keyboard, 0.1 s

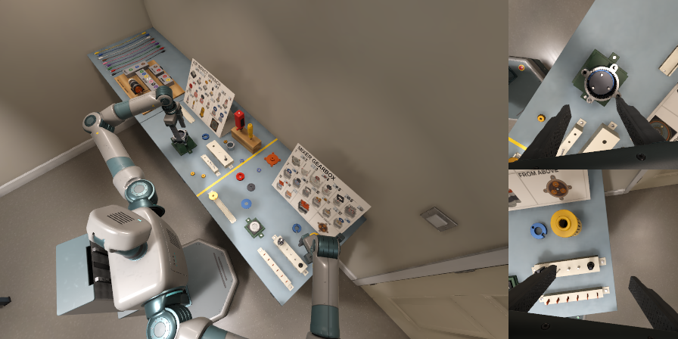R 216 1008 143, 1 100 0, 40 -1 -91, 128. L -414 1014 812, 1 100 -1, 10 1 100, 80. Base. Camera 1173, -1 87 49, 100 1 0

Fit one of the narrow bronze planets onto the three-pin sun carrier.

R> d1 s2 L> d1 r1 s1 B 3 -25 -0.7
